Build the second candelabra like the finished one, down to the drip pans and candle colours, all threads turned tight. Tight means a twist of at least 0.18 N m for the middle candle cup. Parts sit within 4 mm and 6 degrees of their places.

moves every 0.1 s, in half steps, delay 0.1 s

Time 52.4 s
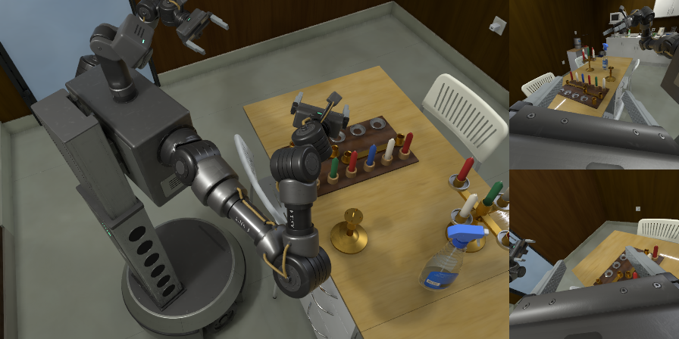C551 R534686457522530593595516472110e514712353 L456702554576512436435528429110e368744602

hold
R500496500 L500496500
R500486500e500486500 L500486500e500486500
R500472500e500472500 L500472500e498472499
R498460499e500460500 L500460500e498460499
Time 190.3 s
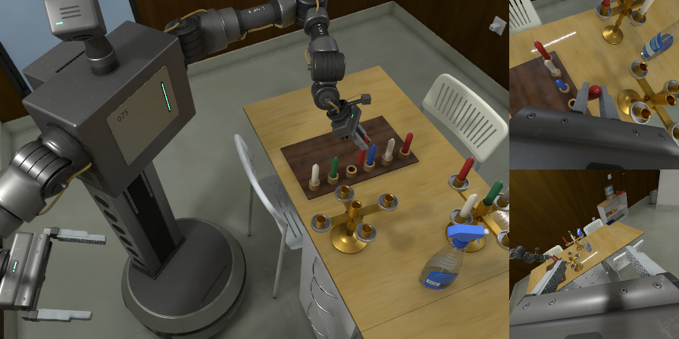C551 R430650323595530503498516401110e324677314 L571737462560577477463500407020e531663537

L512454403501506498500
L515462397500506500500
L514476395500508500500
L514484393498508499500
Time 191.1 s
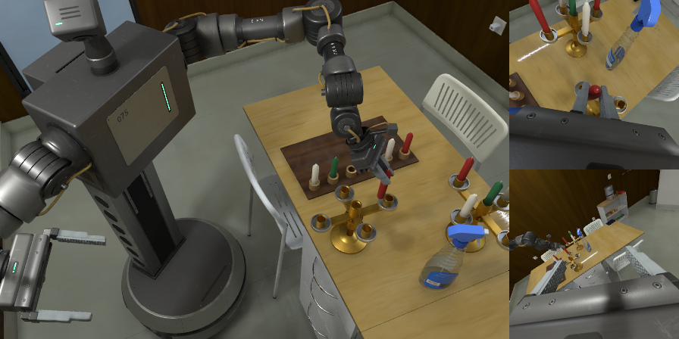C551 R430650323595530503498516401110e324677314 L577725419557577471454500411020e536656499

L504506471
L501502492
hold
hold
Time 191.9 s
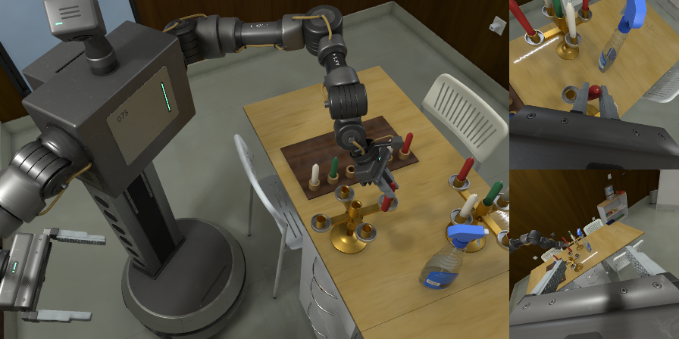C551 R429651323595530503498516401110e324677314 L578726412557576469452500412020e535657493

L526506555
L520508544
L513508525
L507506514
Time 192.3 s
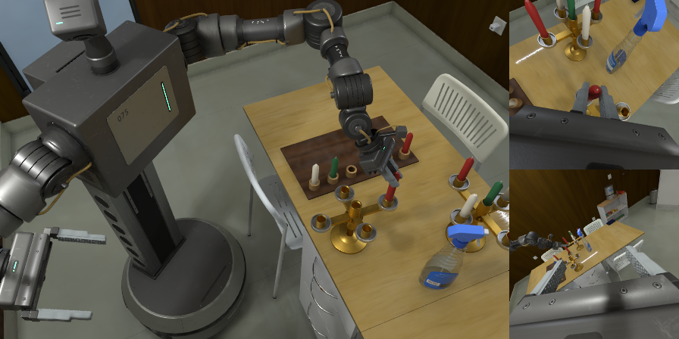C551 R430650323595530503498516401110e324677314 L583728422557576469452500412020e536659502

L502510505
L501516503
L502524501
L500528500
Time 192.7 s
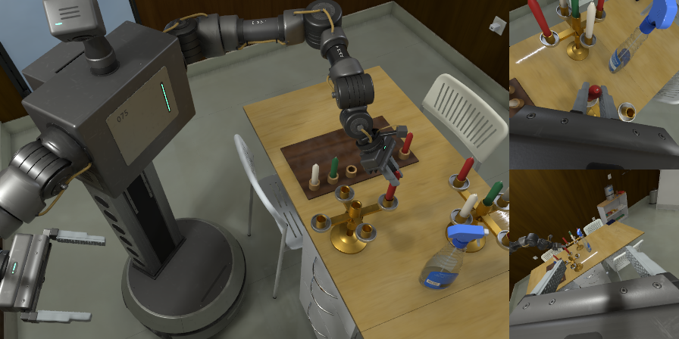C551 R429651322595530503498516401110e324677314 L584730424557576469452500412020e536660504

L500528500
L500524500
L500518500
L500512500500500500515
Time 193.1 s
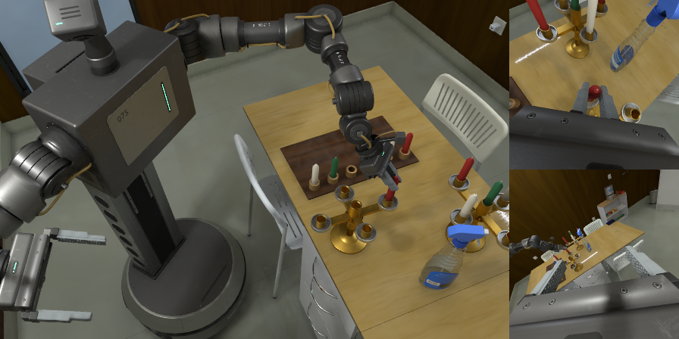C551 R430651323595530503498516401110e324677314 L584736424557576469452500412020e537664504

hold
hold
hold
L500500500
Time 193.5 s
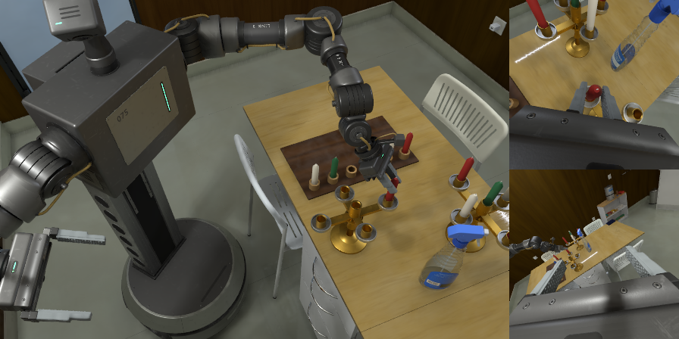C551 R429650323595530503498516401110e324677314 L584738424557576469452500412034e537665504

hold
hold
hold
hold
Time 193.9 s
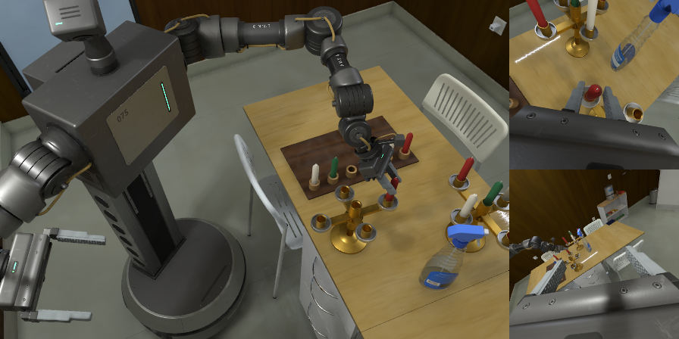C551 R429650323595530503498516401110e324677314 L584738424557576469452500412035e537665504

hold
hold
L499470502
L500440504e498458505
L504418515
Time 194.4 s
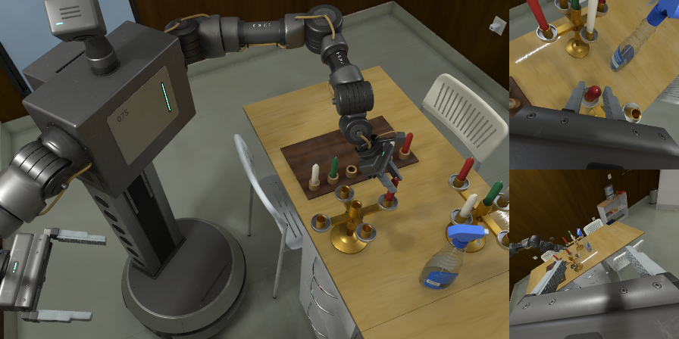C551 R430651323595530503498516401110e324677314 L584734424557576469452500412035e537664504

L508414532500498500506
L515422559500494500500
L522440580500494500500
L528462595500494500500
